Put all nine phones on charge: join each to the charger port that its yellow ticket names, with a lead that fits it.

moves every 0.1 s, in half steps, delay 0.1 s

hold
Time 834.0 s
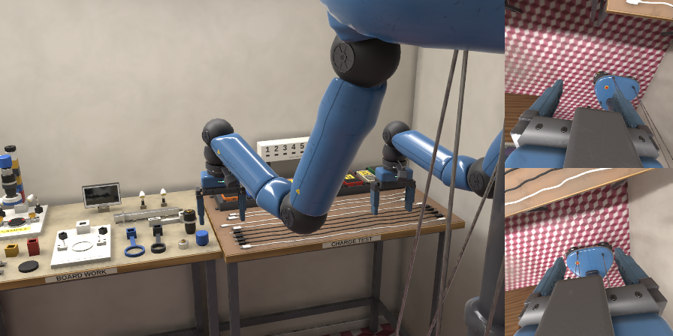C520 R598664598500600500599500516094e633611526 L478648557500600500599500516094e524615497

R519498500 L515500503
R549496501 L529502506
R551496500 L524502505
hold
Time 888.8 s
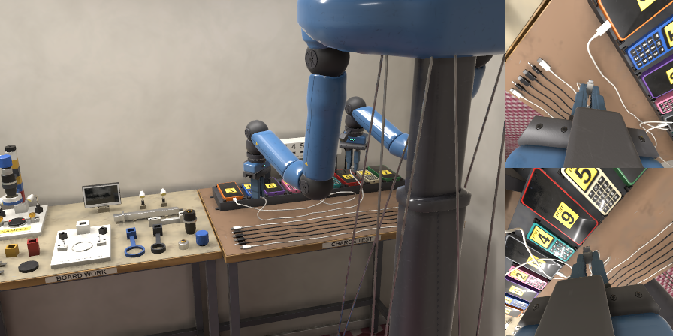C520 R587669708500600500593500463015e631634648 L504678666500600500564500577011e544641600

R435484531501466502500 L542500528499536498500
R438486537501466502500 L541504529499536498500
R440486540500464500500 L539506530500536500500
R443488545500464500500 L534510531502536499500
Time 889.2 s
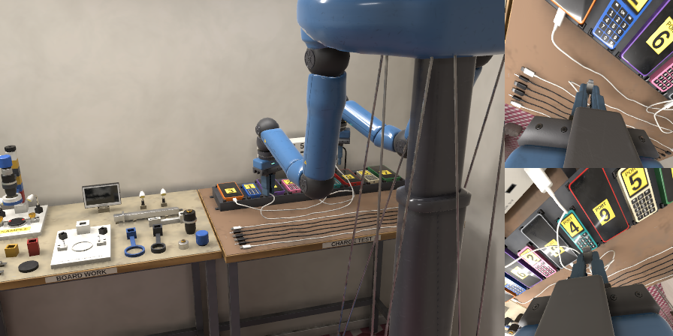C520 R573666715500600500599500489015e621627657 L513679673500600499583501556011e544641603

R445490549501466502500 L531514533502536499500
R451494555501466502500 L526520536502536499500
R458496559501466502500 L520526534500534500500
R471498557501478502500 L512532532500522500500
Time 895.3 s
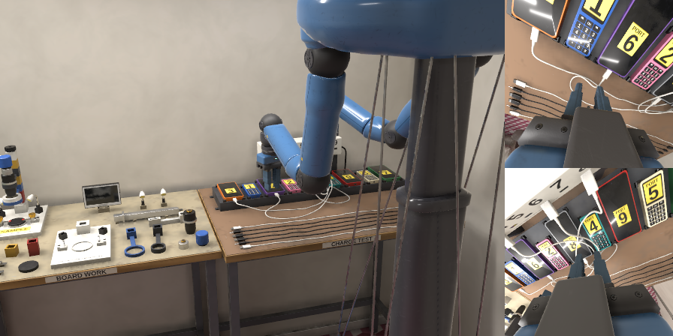C520 R570662715499600500599501484021e620627657 L513676678501600501581499559026e542640607

R582532470499536498500 L472498465498464501500
R584530476498536501500 L470500464498464501500
R583528479500536500500 L470500464500464500500
R583528479499536498500 L471500463500464500500
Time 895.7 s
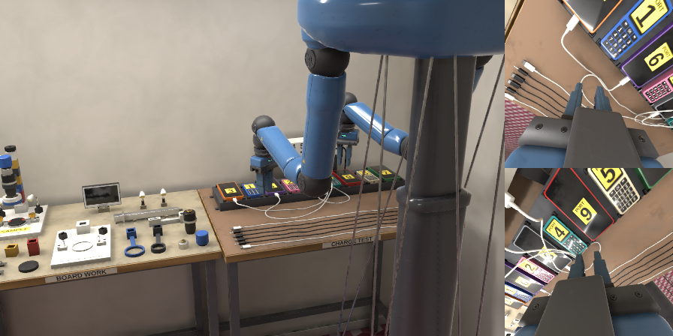C520 R588668709499600500591501458021e633635647 L507676671501600501562499578026e543641603

R584526476499536498500 L470500464500464500500
R583522475499536498500 L470500464498466501500
R583518472500536500500 L471502463498466501500
R584516469500536500500 L472502465500464500500
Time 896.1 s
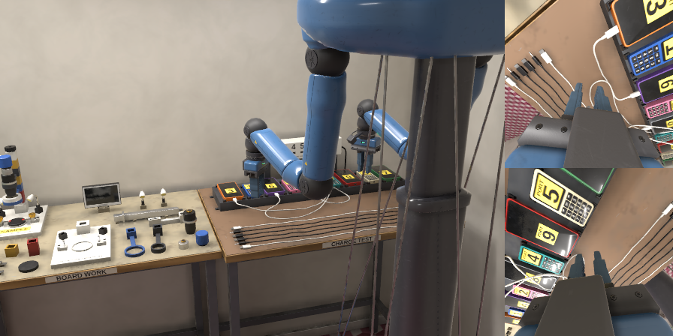C520 R606673703499600500576500435021e643639637 L500677663501600500539500592026e544641600

R583514467499536498500 L471502466501464502500
R581510464499536498500 L470502464498464501500
R582508461500536500500 L470504464500464500500
R580508462500536500500 L470504464500466500500
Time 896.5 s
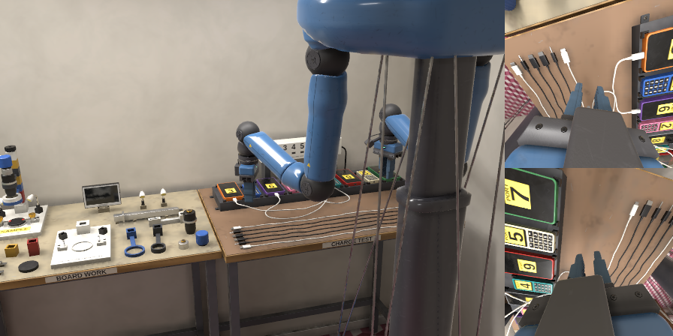C520 R624676695499600500555500416021e651641624 L494677655500600501512499599026e544641598

R579508460499536498500 L471506463498464501500
R579510460501534497500 L472508465498464501500
R579514460501534497500 L472510465500466500500
R567522465499528498500 L473514467500472500500
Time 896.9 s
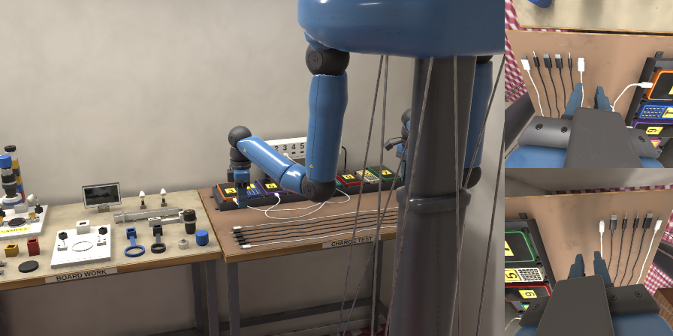C520 R641678686499600500531500405021e654641610 L487679647500600500485500599026e545641596

R548530474500516500500 L476522470500482500500
R529526485500506500500 L482522481
L492512491
R503502501
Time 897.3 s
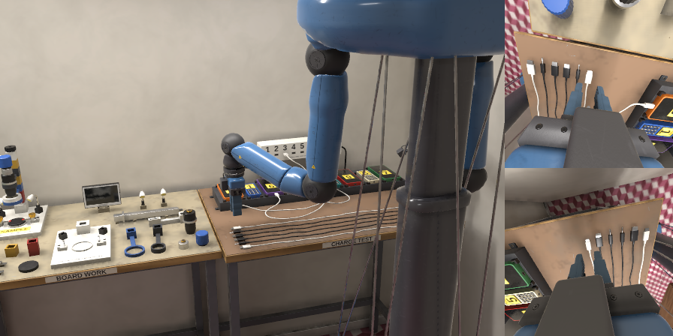C520 R648683682499600500523500403021e654640604 L484683643501600501477500597026e545641595

hold
hold
hold
R491522501501502497500 L508522505498500501500
R483544503 L513544511
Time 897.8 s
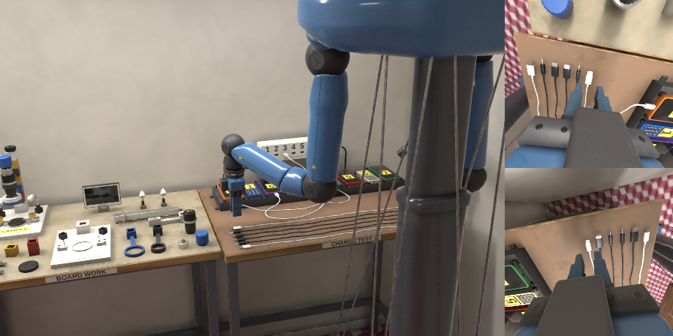C520 R648683683500600500523500403021e654640604 L484683643500600500477500597026e546641595

R488548503 L510546508
R497542502 L504540502
R500534500 L500534500
R499524498 L500526500
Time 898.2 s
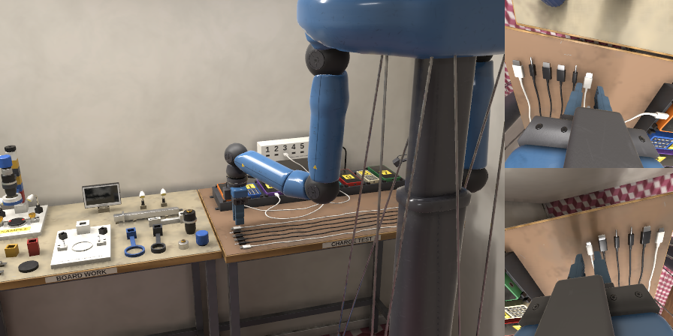C520 R646693683501600500523500403021e655640604 L486693644500600499477501597026e547641594

R499518498 L500518500
R500514500 L500514500
hold
hold
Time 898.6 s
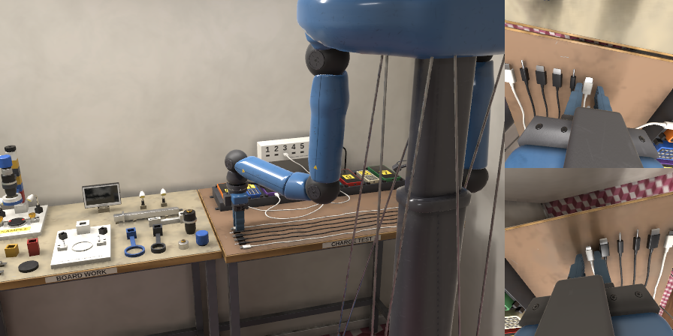C520 R646697683501600500523500403021e655640604 L485697644500600500477500597026e547641594

hold
R500500500500500500479 L502500499500500500474
hold
hold
hold
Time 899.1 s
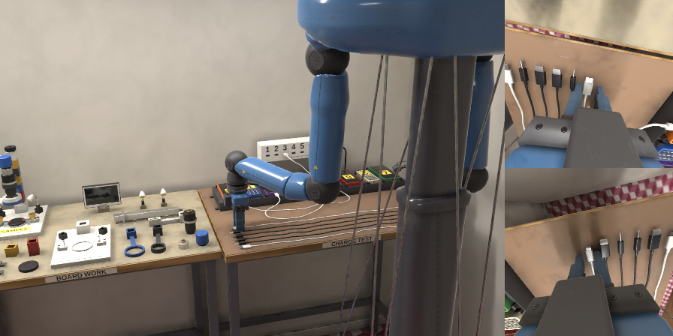C520 R646697683501600500523500403021e655640604 L486697644500600500477500597026e547641594

hold
hold
hold
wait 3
R496474500500496500500 L506482506
